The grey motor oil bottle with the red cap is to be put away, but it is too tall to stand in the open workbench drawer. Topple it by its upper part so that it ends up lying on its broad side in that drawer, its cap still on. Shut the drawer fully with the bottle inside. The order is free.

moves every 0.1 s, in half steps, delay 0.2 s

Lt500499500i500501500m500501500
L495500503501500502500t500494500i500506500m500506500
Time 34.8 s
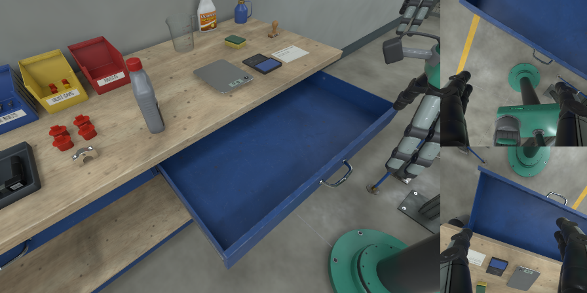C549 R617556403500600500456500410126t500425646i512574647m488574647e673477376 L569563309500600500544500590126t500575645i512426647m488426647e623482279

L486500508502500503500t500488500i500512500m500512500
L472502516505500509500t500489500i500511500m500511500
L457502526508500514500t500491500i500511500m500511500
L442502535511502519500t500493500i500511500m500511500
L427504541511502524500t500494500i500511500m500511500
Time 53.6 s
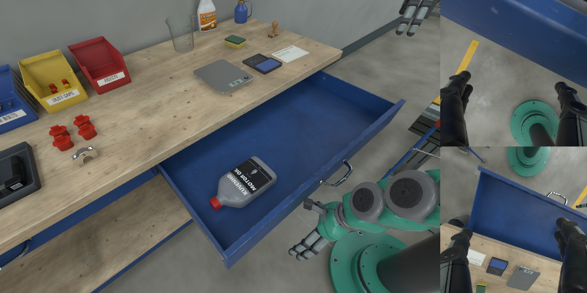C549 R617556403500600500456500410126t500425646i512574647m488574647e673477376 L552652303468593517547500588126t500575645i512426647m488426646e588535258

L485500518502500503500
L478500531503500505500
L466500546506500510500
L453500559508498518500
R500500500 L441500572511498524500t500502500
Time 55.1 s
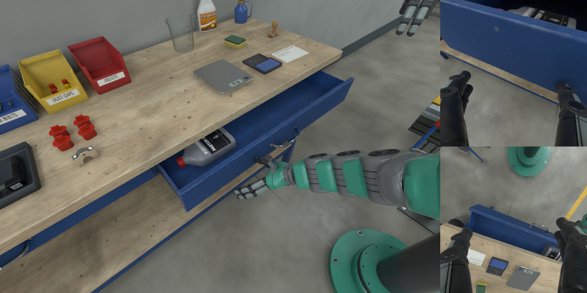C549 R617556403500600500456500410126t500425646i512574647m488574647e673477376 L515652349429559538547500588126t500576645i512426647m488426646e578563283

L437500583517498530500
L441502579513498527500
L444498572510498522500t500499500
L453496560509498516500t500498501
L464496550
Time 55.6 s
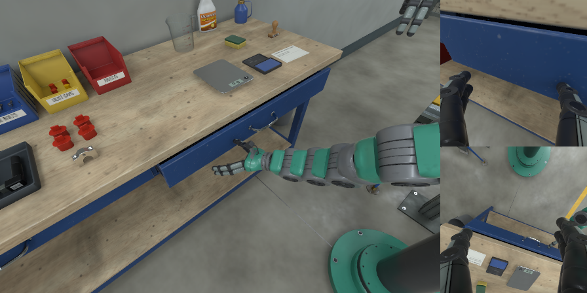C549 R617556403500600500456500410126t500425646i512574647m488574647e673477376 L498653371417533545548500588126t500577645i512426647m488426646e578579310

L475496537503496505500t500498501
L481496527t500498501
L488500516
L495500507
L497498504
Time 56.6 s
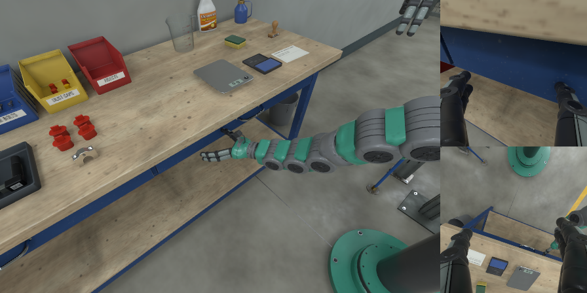C549 R617556403500600500456500410126t500425646i512574647m488574647e673477376 L488652384414524545547500588126t500575646i512426647m488426646e580587328

L514498481498500497500
L529498461497500495500
L547500440494500490500
L558496427493500488500
L560494423495500487500
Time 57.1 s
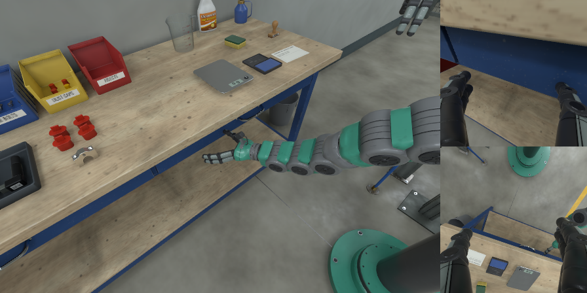C549 R617556403500600500456500410126t500425646i512574647m488574647e673477376 L491652379415526545547500589126t500576645i512426647m488426646e580583322

L552496437496502489500
L537498456496504493500e489476440
L519496473498502497500e492478473
hold
L501502497
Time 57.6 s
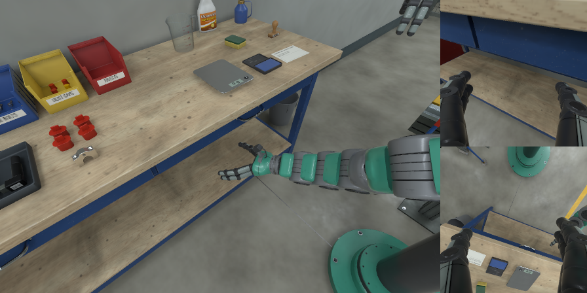C549 R617556403500600500456500410126t500425646i512574647m488574647e673477376 L505650362417536543546500589126t500576645i512426647m488426646e577574298

hold
hold
hold
hold
hold
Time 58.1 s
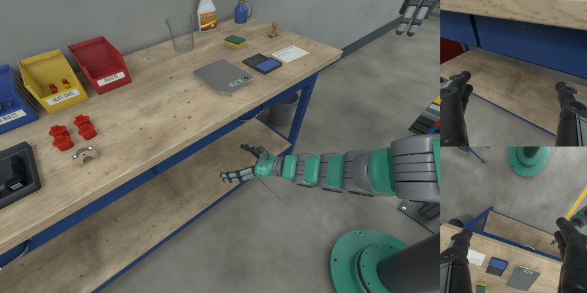C549 R617556403500600500456500410126t500425646i512574647m488574647e673477376 L506650361418537543547500589126t500576645i512426647m488426646e577573297

hold
L500500500
hold
hold
hold
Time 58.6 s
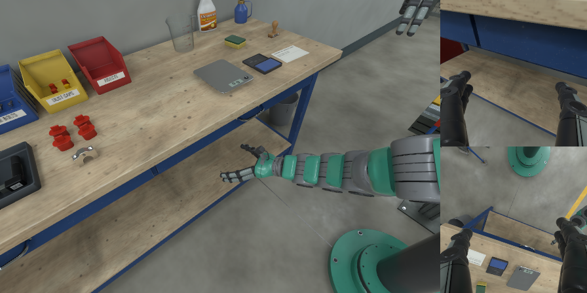C549 R617556403500600500456500410126t500425646i512574647m488574647e673477376 L506651361418537543547500588126t500576645i512426647m488426646e577573297

hold
hold
hold
hold
hold
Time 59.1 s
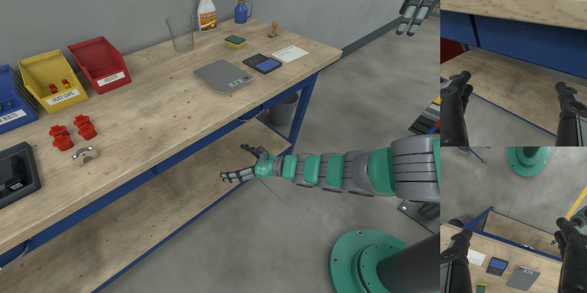C549 R617556403500600500456500410126t500425646i512574647m488574647e673477376 L506651361418537543547500588126t500576645i512426647m488426646e577573297

done
